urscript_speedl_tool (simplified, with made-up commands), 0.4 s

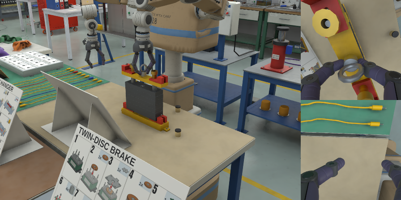R -330 565 1788, 0 100 0, 71 0 70, 64, tips 0 -19 146, 0 62 147. L -34 466 1370, 0 100 0, 91 0 42, 18, tips 0 18 145, 0 -17 145. Base. Camera 1510, 0 40 91, 100 1 0

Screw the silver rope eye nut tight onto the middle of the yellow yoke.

right: speedl(in_tool([0.000, 0.000, 0.000, 0.00, 0.00, 0.00]), a=5)
right: rq_move(125)
right: set_thumb([0.000, 0.000, 0.000])
right: set_index([0.000, 0.000, 0.000])
left: speedl(in_tool([0.000, 0.001, 0.002, 0.01, 0.00, 2.14]), a=5)
left: rq_move(249)
left: set_thumb([0.000, 0.000, 0.000])
left: set_index([0.000, 0.000, 0.000])
set_base([0.000, 0.000, 0.000])
